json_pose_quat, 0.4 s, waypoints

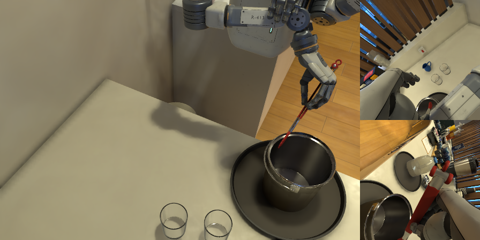R 355 241 337, 44 -2 -90, 5 100 0, 1, tips 19 36 124, 19 57 126, 5 47 121, -12 54 120, -27 51 109. L 319 97 576, 0 0 -100, -100 0 0, 96, tips 15 12 123, 21 -106 124, 4 -106 125, -13 -107 122, -28 -104 102. Camera 1076 233 1032, -56 -30 -77, -47 88 0
{"right": {"position": [0.355, 0.241, 0.337], "rotation": [0.226, 0.023, 0.974, -0.003], "gripper": 0.001, "thumb": [0.019, 0.036, 0.124], "index": [0.019, 0.057, 0.126], "middle": [0.005, 0.047, 0.121], "ring": [-0.012, 0.054, 0.120], "little": [-0.027, 0.051, 0.109]}, "left": {"position": [0.319, 0.097, 0.576], "rotation": [0.000, 0.707, -0.707, 0.000], "gripper": 0.096, "thumb": [0.015, 0.012, 0.123], "index": [0.021, -0.106, 0.124], "middle": [0.004, -0.106, 0.125], "ring": [-0.013, -0.107, 0.122], "little": [-0.028, -0.104, 0.102]}}

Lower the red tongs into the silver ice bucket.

{"right": {"position": [0.374, 0.280, 0.262], "rotation": [0.156, -0.003, 0.988, -0.001], "gripper": 0.000, "thumb": [0.022, 0.058, 0.115], "index": [0.019, 0.034, 0.116], "middle": [0.005, 0.048, 0.122], "ring": [-0.012, 0.053, 0.120]}}
